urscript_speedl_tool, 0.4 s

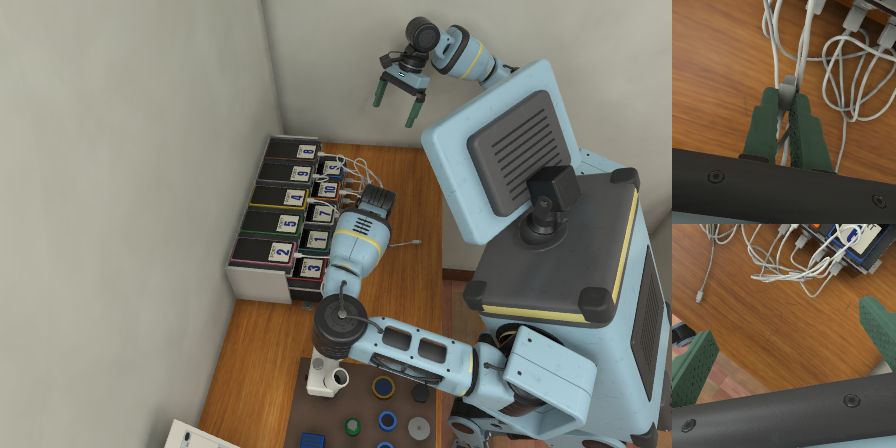R 115 821 1026, -32 90 -28, -66 0 75, 110. L 25 1003 688, -14 99 0, -3 0 100, 11. Base. Camera 1125, -4 78 62, 100 5 0

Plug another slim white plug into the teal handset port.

speedl(in_tool([0.000, 0.000, 0.000, 0.00, 0.00, 0.00]), a=5) # right
rq_move(1) # right
speedl(in_tool([0.078, 0.151, 0.074, -0.05, 0.00, 0.38]), a=5) # left
rq_move(254) # left
set_base([0.000, 0.000, 0.000])
